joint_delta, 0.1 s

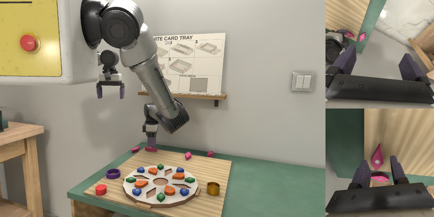R joints 29 24 -34 74 35 -89 -69, 540 -259 910, -1 0 -100, -100 -3 1, 44. L joints 73 7 -82 97 74 -98 88, 442 -76 1166, 0 0 -100, 0 100 0, 94. Torso joints 551. Base. Camera -552 -378 1290, 98 6 -18, 6 -100 1

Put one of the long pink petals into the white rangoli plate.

R515485497460494517495500
